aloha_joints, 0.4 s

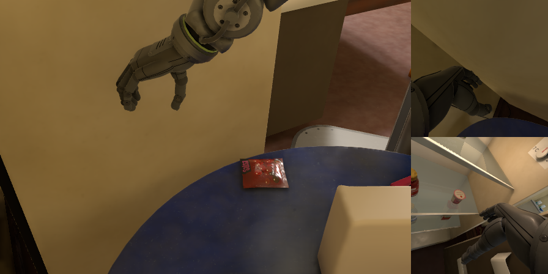R joints 156 8 -117 111 112 -61 90, 408 46 1084, 0 0 -100, 100 0 0, 81, tips 13 -10 103, 18 89 104, 3 90 105, -11 90 102, -24 88 86. L joints 18 111 -62 103 109 -4 0, 379 563 799, 9 -3 -100, -98 -18 -8, 48, tips 13 -11 104, 18 -71 105, 3 -71 105, -10 -70 102, -23 -71 92. Torso joints 618. Camera 140 1031 1157, 25 -73 -64, -94 -33 1
[0.318, 1.939, -1.080, 1.803, 1.900, -0.069, 0.002, 0.59, 0.013, -0.011, 0.104, 0.018, -0.071, 0.105, 0.003, -0.071, 0.105, -0.010, -0.070, 0.102, -0.023, -0.071, 0.092, 2.717, 0.142, -2.050, 1.939, 1.947, -1.057, 1.575, 1.00, 0.013, -0.010, 0.103, 0.018, 0.089, 0.104, 0.003, 0.090, 0.105, -0.011, 0.090, 0.102, -0.024, 0.088, 0.086, 0.618]

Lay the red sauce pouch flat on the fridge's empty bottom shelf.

[-0.260, 2.041, -0.956, 1.994, 2.213, 0.444, -0.133, 0.55, 0.013, -0.011, 0.104, 0.018, -0.069, 0.105, 0.003, -0.068, 0.105, -0.010, -0.069, 0.102, -0.023, -0.070, 0.092, 2.718, 0.142, -2.049, 1.939, 1.948, -1.058, 1.576, 1.00, 0.013, -0.010, 0.103, 0.018, 0.089, 0.104, 0.003, 0.090, 0.105, -0.011, 0.090, 0.102, -0.024, 0.088, 0.086, 0.618]
